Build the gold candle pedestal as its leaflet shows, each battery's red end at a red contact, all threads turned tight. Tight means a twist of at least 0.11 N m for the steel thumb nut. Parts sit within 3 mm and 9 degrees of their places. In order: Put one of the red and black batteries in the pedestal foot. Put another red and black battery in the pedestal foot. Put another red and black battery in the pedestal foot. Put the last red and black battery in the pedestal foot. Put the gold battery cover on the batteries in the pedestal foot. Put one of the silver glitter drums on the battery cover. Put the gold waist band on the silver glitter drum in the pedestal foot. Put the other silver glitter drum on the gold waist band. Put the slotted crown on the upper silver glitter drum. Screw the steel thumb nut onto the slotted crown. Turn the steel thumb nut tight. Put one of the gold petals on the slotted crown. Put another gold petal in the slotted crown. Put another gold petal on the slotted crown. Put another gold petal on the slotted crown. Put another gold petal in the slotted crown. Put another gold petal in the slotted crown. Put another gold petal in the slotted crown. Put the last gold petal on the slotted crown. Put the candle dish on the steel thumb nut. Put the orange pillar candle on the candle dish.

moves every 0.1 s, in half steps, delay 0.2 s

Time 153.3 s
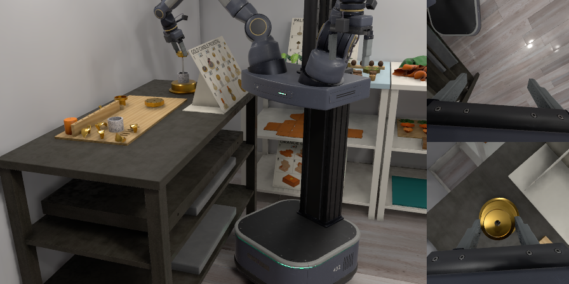C521 R460601818532592521555500417059e490501763 L594567578500600500554500416110e627482644

R500560500
R502560499
R502554499
R502542499e479526498
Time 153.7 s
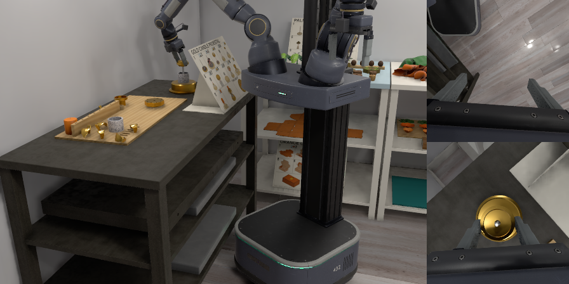C521 R460613818532592521555500417059e485507764 L594567578500600500554500416110e627482644

R502530499
R502518499
R502510499
R502504499
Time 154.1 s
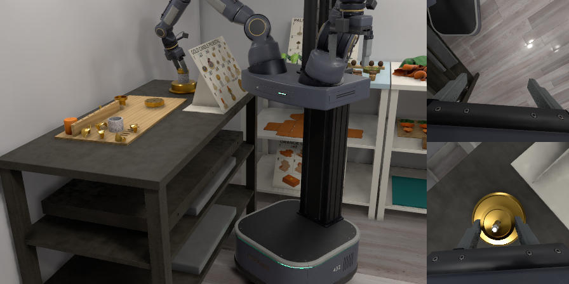C521 R460622818532592521555500417059e480513765 L594567578500600500554500416110e627482644

hold
hold
R502500501498500501514
hold
hold
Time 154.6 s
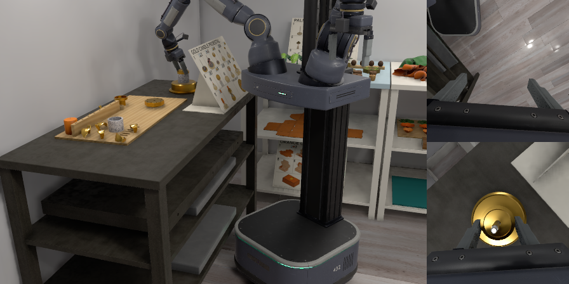C521 R460623818532592521555500417059e480514765 L594567578500600500554500416110e627482644

R502500499
hold
hold
R502494499
R502484499
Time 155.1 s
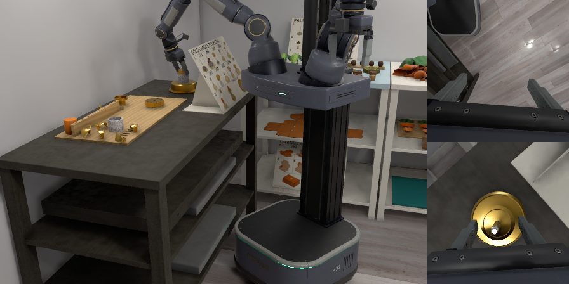C521 R460623818532592521555499417073e480514765 L594567578500600500554500416110e627482644

R500468494
R495452485501500502500
R490444466498500507500
R480440441497502509500
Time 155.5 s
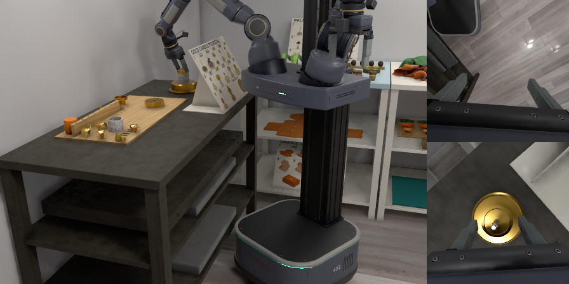C521 R459619817532593521555499417073e481512765 L594567578500600500554500416110e627482644

R473450418495502510500
R466470402493502511500
R462488388491502513500
R457502379492502515500
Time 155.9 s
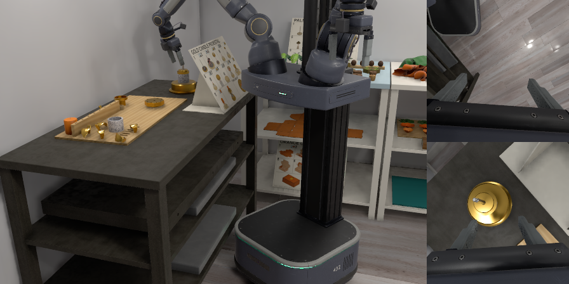C521 R454608803526595518555501416073e488502760 L594567578500600500554500416110e627482644

R456510375491502513500
R456512373491502513500
R457512377492502515500
R456512375490502516500
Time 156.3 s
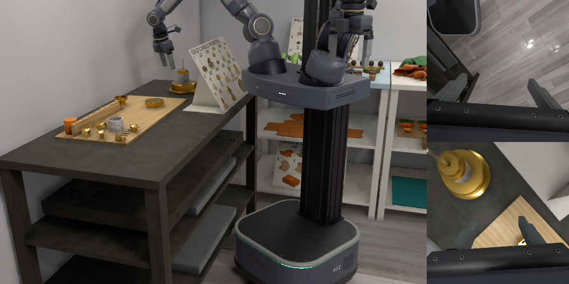C521 R445609778517598512553501415073e491498753 L594567578500600500554500416110e627482644

R458512375489502514500
R456512375491502513500e487510450
R457512379492502515500
R457510379492502515500
